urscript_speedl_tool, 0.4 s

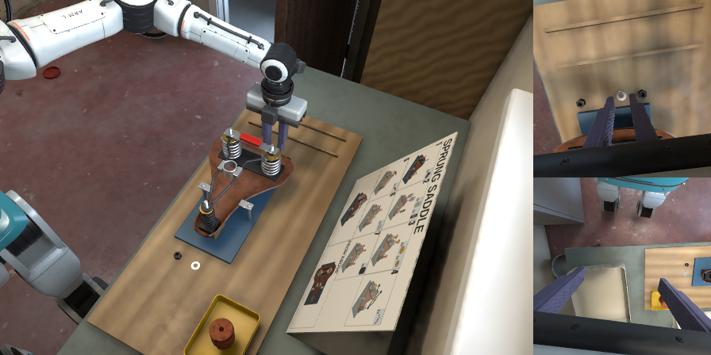R -385 481 163, 0 100 0, 61 0 79, 128. L 36 814 680, 0 100 0, 89 0 -45, 26. Base. Camera 870, 2 81 58, 100 -2 0

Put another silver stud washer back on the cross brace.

speedl(in_tool([0.000, 0.000, 0.000, 0.00, 0.00, 0.00]), a=5) # right
rq_move(0) # right
speedl(in_tool([0.000, 0.000, 0.038, 0.00, 0.00, 0.00]), a=5) # left
rq_move(204) # left
set_base([0.000, 0.000, 0.000])
